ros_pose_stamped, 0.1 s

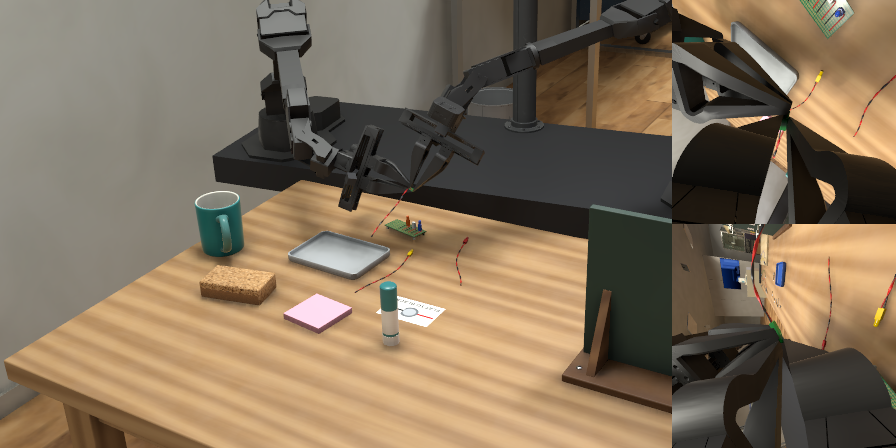R 460 16 113, -6 96 -29, 34 -25 -91, 4. L 471 34 127, 55 -33 -77, -3 91 -41, 5. Camera 1861 679 791, -78 -45 -43, -47 88 -7
right_pose: {position: {x: 0.4596, y: 0.0158, z: 0.1129}, orientation: {x: -0.786, y: -0.158, z: -0.080, w: 0.592}}
right_gripper: {position: 0.0036}
left_pose: {position: {x: 0.4705, y: 0.0343, z: 0.1271}, orientation: {x: -0.076, y: 0.936, z: -0.199, w: 0.279}}
left_gripper: {position: 0.0053}

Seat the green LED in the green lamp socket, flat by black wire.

right_pose: {position: {x: 0.4590, y: 0.0155, z: 0.1125}, orientation: {x: -0.785, y: -0.157, z: -0.081, w: 0.593}}
right_gripper: {position: 0.0000}
left_pose: {position: {x: 0.4701, y: 0.0340, z: 0.1268}, orientation: {x: -0.075, y: 0.937, z: -0.200, w: 0.277}}
left_gripper: {position: 0.0000}
